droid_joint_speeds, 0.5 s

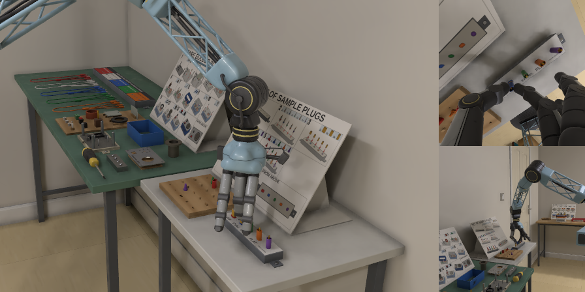R joints -25 56 -44 96 45 47 82, 759 -81 62, -1 -7 -100, -50 -86 7, 6, tips 0 -17 176, 30 94 176, 0 13 178, -30 106 172. Torso joints 528. Camera 367 -1213 676, 26 90 -36, 96 -27 3

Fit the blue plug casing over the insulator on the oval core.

[0.01, 0.02, 0.02, 0.00, 0.01, -0.02, -0.01, 1.00, 0.000, 0.000, 0.000, 0.000, 0.000, 0.000, 0.000, 0.000, 0.000, 0.000, 0.000, 0.000, 0.000]
